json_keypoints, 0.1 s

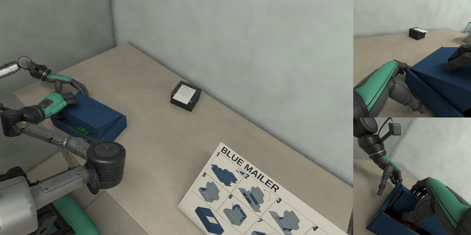R 388 142 113, 46 15 -88, 84 27 48, 55, tips 16 12 125, 21 82 125, 4 82 125, -13 81 122, -28 83 109. L 456 221 53, -14 -66 -74, -97 24 -3, 96, tips 15 13 123, 21 -99 126, 4 -106 125, -13 -106 122, -28 -103 103. Base. Camera 209 -495 775, 54 35 -76, 66 -74 13
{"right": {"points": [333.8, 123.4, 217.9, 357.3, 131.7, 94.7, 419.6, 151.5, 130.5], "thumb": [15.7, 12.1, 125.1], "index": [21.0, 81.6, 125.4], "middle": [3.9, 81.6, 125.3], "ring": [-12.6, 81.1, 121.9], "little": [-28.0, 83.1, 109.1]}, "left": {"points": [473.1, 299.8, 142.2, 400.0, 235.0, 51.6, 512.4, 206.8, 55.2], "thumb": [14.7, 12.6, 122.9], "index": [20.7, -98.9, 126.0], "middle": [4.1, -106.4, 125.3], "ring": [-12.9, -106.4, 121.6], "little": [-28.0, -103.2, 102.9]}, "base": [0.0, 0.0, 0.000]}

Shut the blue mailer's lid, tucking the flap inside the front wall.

{"right": {"points": [344.3, 127.7, 214.4, 358.0, 132.0, 91.3, 412.6, 149.6, 113.4], "thumb": [15.7, 15.0, 124.1], "index": [21.1, 80.0, 125.5], "middle": [4.0, 80.2, 125.8], "ring": [-12.6, 79.1, 121.9], "little": [-27.0, 81.1, 109.1]}, "left": {"points": [472.6, 299.2, 141.0, 398.8, 234.8, 50.6, 511.1, 205.9, 53.9], "thumb": [14.8, 12.6, 123.1], "index": [20.7, -91.9, 127.0], "middle": [4.1, -106.5, 125.2], "ring": [-12.9, -106.6, 121.6], "little": [-28.2, -104.8, 102.6]}, "base": [0.1, 0.0, 0.000]}
